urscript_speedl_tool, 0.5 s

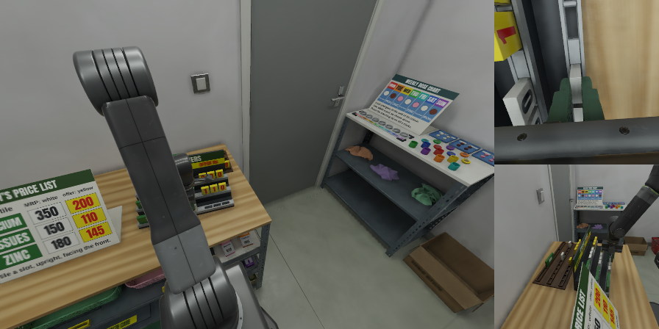R -230 673 503, 0 100 0, 29 0 -96, 11. Base. Camera 733, 0 66 75, 100 0 0

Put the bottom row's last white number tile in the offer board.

speedl(in_tool([0.000, 0.000, 0.001, 0.00, 0.00, 0.00]), a=5)
rq_move(195)
set_base([0.000, 0.000, 0.000])
